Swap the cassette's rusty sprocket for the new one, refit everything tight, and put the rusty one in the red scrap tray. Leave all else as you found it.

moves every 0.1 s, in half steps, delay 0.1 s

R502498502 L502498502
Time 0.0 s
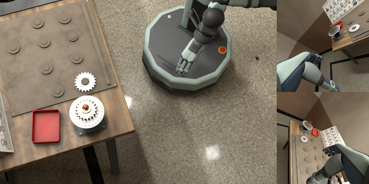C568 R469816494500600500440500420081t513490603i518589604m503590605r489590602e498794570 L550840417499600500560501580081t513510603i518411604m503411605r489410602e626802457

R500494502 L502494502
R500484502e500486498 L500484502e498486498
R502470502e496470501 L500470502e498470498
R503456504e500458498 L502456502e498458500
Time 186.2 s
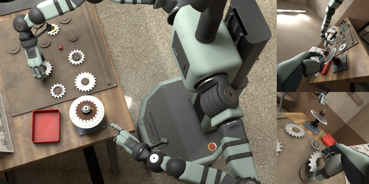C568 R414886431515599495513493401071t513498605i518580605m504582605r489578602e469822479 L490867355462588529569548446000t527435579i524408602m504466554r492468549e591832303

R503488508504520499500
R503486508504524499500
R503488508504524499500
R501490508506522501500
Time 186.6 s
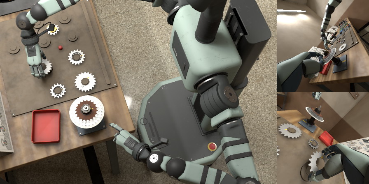C568 R414884432515599495497496400071t513498605i518580605m504582605r489578602e470817485 L490867355462588529569548446000t527435579i524408602m504466554r492468549e591832303

R501490506504518501500
R501492504502514500500e501500508
R503496504
hold
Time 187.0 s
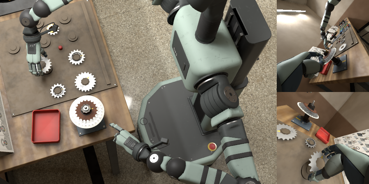C568 R414882433514599496484498401071t513498605i518580605m504582605r489578602e471815488 L490867355462588529569548446000t527435579i524408602m504466554r492468549e591832303

hold
hold
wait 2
R504498499
hold
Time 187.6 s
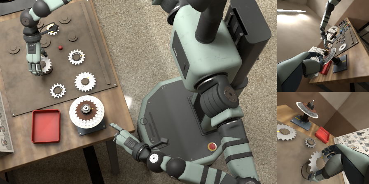C568 R414882433514599496484498401071t513498605i518580605m504582605r489578602e471815488 L490867355462588529569548446000t527435579i524408602m504466554r492468549e591832303

hold
hold
R508516509
R511534516
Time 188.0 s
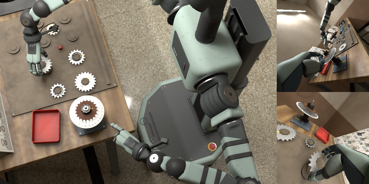C568 R414883433514599496485498401071t513498605i518580605m504582605r489578602e471815489 L490867355462588529569548446000t527435579i524408602m504466554r492468549e591832303

R511540516
R510534513
R507530507
R505524503
